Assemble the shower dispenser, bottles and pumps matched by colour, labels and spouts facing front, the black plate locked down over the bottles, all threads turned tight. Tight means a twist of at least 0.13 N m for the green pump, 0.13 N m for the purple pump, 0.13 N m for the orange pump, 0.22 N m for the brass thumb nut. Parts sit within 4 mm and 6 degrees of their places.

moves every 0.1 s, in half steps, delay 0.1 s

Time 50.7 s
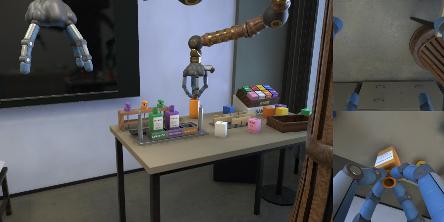C513 R538569634500600500400500492019t500482678i519500678m501521678r481500678e624469581 L420514450500600500534500594195t500610679i610500679m500390679r390500679e519456480

R501444497
R501428497500504500500
R501412497500510500500
R500402496500516500500e512472516
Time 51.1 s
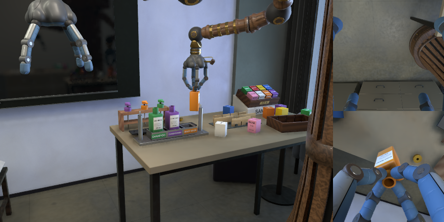C513 R538556634500600500400500494019t500482678i519500678m501521678r481500678e627465583 L420513450500600500534500594195t500610679i610500679m500390679r390500679e519456480

R500394496500520500500e509468520
R499396489497522499500e506474517
R495410465497526499500e504488509
R488428437500528500500e504502498
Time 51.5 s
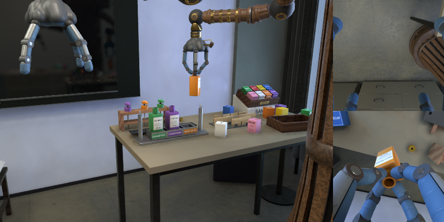C513 R538535633500600500400500510019t500482678i519500678m501521678r481500678e632459586 L420514450500600500534500594195t500610679i610500679m500390679r390500679e519456480

R482458411500526500500e499520485
R481482398497524499500e493532477
R480496392497522499500e489540472
R478500393500520500500e486542471
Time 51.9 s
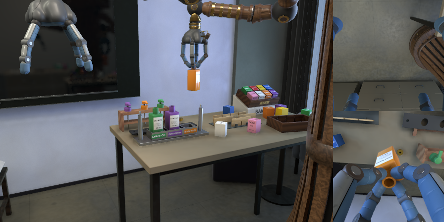C513 R534527614500600500404500529019t500482678i519500678m501521678r481500678e634463583 L420513450500600500534500594195t500610679i610500679m500390679r390500679e519456480

R478500393500520500500e487522486
R478498393497522499500e488502503
R479498395497522499500e487488515
R479500395498522501500e481482520
